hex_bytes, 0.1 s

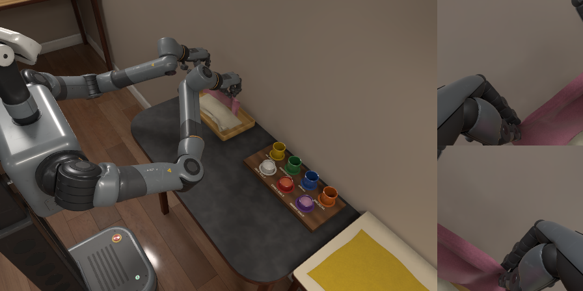R 88 797 1018, 27 94 20, 76 -34 56, 0, tips 16 33 124, 24 49 125, 6 48 125, -14 43 56. L -21 796 1163, 28 94 20, -76 34 -55, 0, tips 16 -35 125, 24 -49 124, 6 -47 125, -14 -42 56. Base. Camera 965, 3 74 68, 100 -4 0

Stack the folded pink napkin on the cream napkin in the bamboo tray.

7FB8A58647F380B7F7FFF80080080080080080080080080080080080080175186B81C800800FFF800800800800800800800800800800800800800800800
